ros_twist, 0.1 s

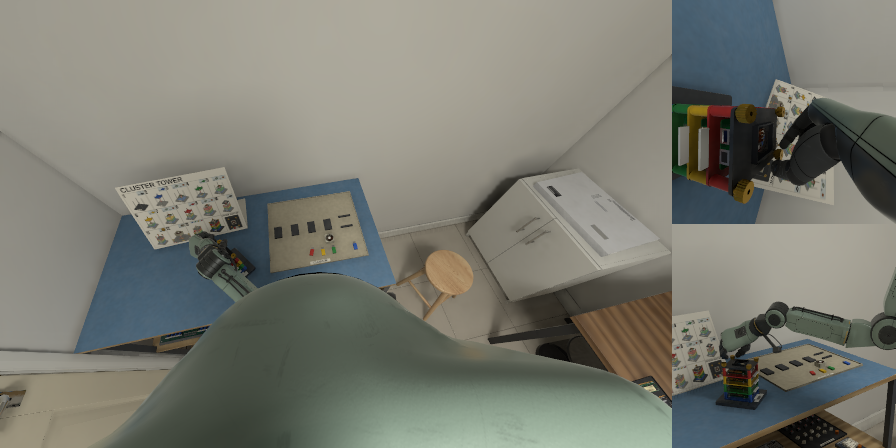R 590 359 156, 69 -20 -69, 28 96 0, 11, tips 19 35 149, 21 78 150, 8 52 88, -13 48 79. Base. Camera 98 -14 941, 52 -11 -85, -20 -98 0

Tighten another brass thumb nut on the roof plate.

twist: {linear: {x: 0.000, y: 0.000, z: 0.000}, angular: {x: 0.00, y: 0.00, z: 0.00}}
gripper: {position: 0.011}
thumb: {thumb_x: 0.000, thumb_y: 0.000, thumb_z: 0.000}
index: {index_x: 0.000, index_y: 0.000, index_z: 0.000}
middle: {middle_x: 0.000, middle_y: 0.000, middle_z: 0.000}
ring: {ring_x: 0.000, ring_y: 0.000, ring_z: 0.000}
cmd_vel: {linear: {x: 0.000, y: 0.000}, angular: {z: 0.00}}
